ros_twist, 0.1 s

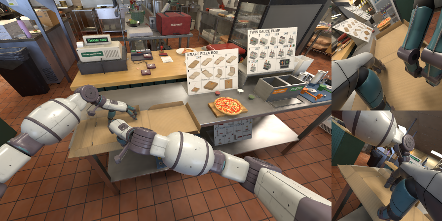R 636 131 60, 36 24 -90, 77 47 44, 61, tips 23 15 153, 30 96 154, 6 97 155. L 780 119 20, 2 -2 -100, -24 97 -3, 119, tips 19 12 151, 30 -130 153, 4 -132 154. Base. Head -11 42. Camera 181 -17 612, 73 -15 -67, -20 -98 0

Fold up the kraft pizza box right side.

right_twist: {linear: {x: 0.045, y: 0.006, z: -0.077}, angular: {x: -0.10, y: 0.17, z: 0.00}}
right_gripper: {position: 0.045}
right_thumb: {thumb_x: 0.000, thumb_y: 0.013, thumb_z: -0.001}
right_index: {index_x: 0.000, index_y: 0.000, index_z: 0.000}
right_middle: {middle_x: 0.000, middle_y: 0.000, middle_z: 0.000}
left_twist: {linear: {x: 0.000, y: 0.000, z: 0.000}, angular: {x: 0.00, y: 0.00, z: 0.00}}
left_gripper: {position: 0.119}
left_thumb: {thumb_x: 0.010, thumb_y: 0.000, thumb_z: 0.004}
left_index: {index_x: 0.000, index_y: 0.000, index_z: 0.000}
left_middle: {middle_x: 0.000, middle_y: 0.000, middle_z: 0.000}
cmd_vel: {linear: {x: 0.000, y: 0.000}, angular: {z: 0.00}}
head: {pan: 0.00, tilt: 0.00}
